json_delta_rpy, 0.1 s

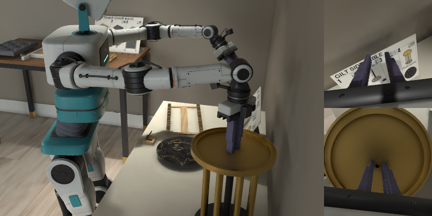R 617 -404 338, 1 0 -100, 75 67 0, 20. L 757 158 385, 61 -41 -67, -56 -83 -1, 36. Base. Camera 405 -1388 930, -2 91 -42, 100 2 0

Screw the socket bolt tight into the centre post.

{"right": {"position": {"x": -0.1, "y": 0.4, "z": 0.0}, "rotation": {"roll": 0.0, "pitch": 0.1, "yaw": 11.6}}}
